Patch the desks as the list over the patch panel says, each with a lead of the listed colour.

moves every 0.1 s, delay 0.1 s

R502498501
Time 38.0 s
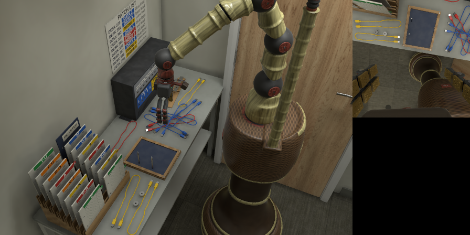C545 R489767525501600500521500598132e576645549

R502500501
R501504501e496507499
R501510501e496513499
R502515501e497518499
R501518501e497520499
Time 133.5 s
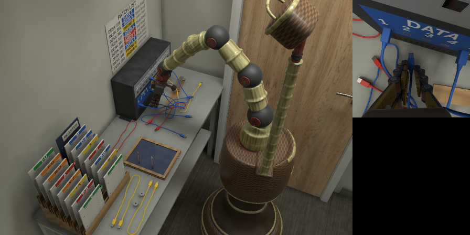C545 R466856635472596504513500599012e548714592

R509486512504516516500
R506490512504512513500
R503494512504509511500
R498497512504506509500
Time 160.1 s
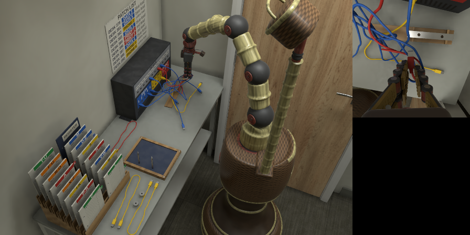C545 R515836681497600499522502598012e568711607

R483499544508510516500
R479506539508506516500
R476515532508504514500
R475523524506502509500
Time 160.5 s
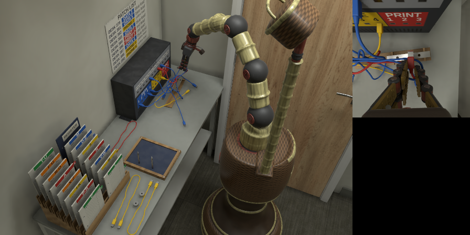C545 R508837700476597507538502592012e569716616

R477525517504501505500
R482521510503500502500
R489513505
R495504502
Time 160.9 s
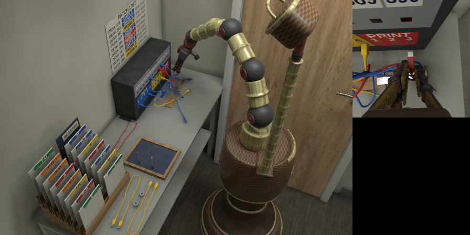C545 R498849709468594512540502591012e565725624

hold
R500497499
hold
hold
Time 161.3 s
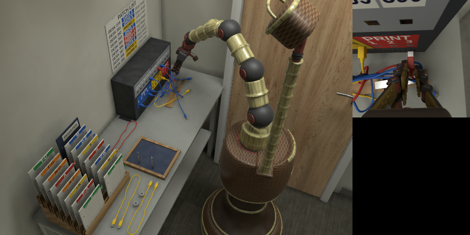C545 R497850709467594513540502591012e564726625

hold
R496497501
R492496502501501500500
R492497502
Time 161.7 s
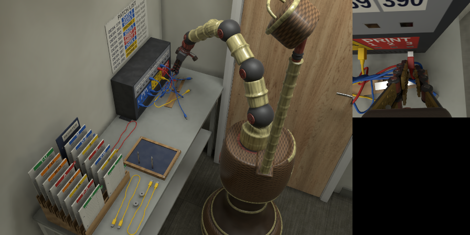C545 R496850710467594513541502591012e563726625

R494497501
R496497500
R495497501
R494497502
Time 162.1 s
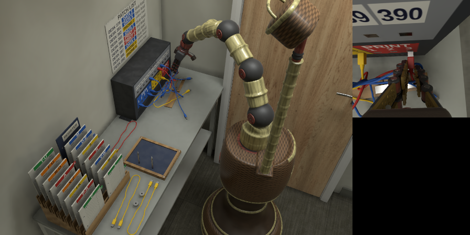C545 R494850711468594513542502591012e562727625

R492497502
hold
hold
hold
